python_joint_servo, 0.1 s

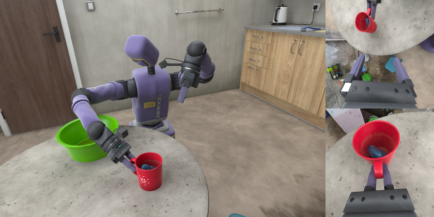R joints -47 127 54 77 150 -33 125, 577 -198 53, 57 57 -59, 71 -71 0, 14. L joints 130 12 -60 55 95 -99 -63, 505 0 231, 23 -44 -87, -87 30 -39, 68. Torso joints 50. Camera 1130 -261 525, -86 27 -44, 32 95 -5
right.servo_j([-0.828, 2.220, 0.938, 1.340, 2.625, -0.583, 2.184])
right.gripper.move(0.014)
left.servo_j([2.262, 0.213, -1.051, 0.965, 1.664, -1.733, -1.094])
left.gripper.move(0.068)
torso.move(0.050)

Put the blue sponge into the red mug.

right.servo_j([-0.830, 2.220, 0.939, 1.338, 2.626, -0.585, 2.184])
right.gripper.move(0.045)
left.servo_j([2.263, 0.212, -1.051, 0.962, 1.664, -1.733, -1.096])
